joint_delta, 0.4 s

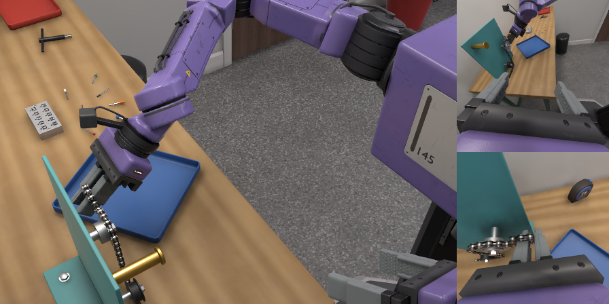R joints 111 74 67 115 37 63 42, 607 -334 119, 75 -5 -66, -6 -100 0, 14. L joints 131 71 61 136 126 35 -67, 397 52 219, 19 -86 -47, -93 -1 -36, 94. Torso joints 687. Camera 723 232 766, -41 -58 -71, -81 58 -1

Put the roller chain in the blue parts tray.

R568427532496542604481487 L501502499502498500502500
